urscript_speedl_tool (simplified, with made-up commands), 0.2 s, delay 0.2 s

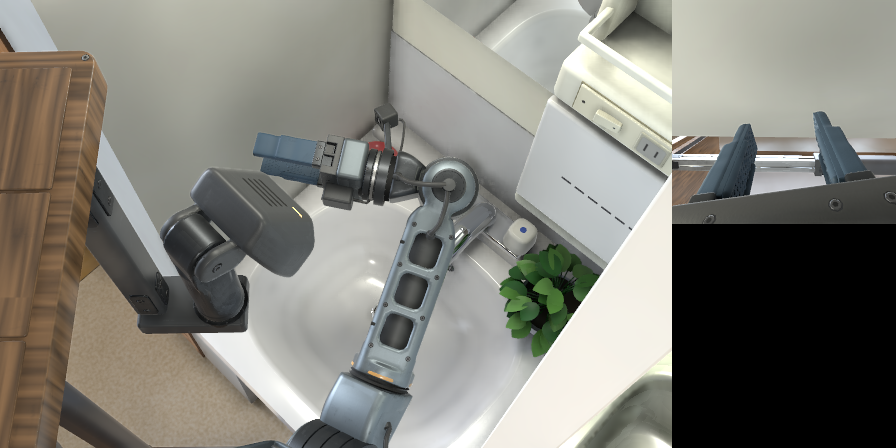R -112 853 509, -97 -2 22, 2 98 18, 54. Camera 1930, -3 90 44, 100 3 0

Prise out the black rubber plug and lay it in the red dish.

speedl(in_tool([-0.048, 0.197, -0.051, -0.65, 0.23, -0.25]), a=5)
rq_move(109)
